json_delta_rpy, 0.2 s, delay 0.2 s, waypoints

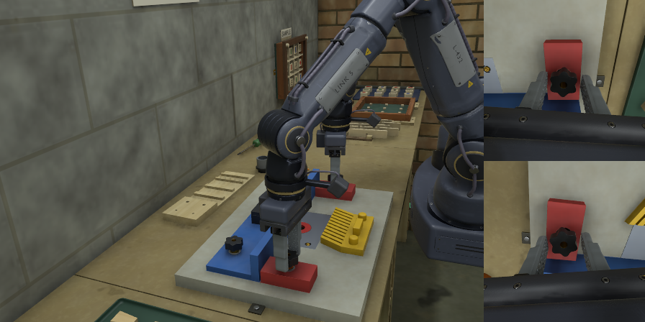R 354 99 79, 0 0 -100, -19 98 0, 44. L 354 470 76, 0 0 -100, 10 100 0, 44. Base. Camera 141 1087 503, 40 -85 -35, -91 -40 -6

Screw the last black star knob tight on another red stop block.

{"right": {"position": {"x": 0.0, "y": -0.1, "z": -0.5}, "rotation": {"roll": 0.0, "pitch": 0.1, "yaw": 53.9}}, "left": {"position": {"x": 0.8, "y": -0.2, "z": -0.5}, "rotation": {"roll": 0.0, "pitch": 0.1, "yaw": 53.8}}}
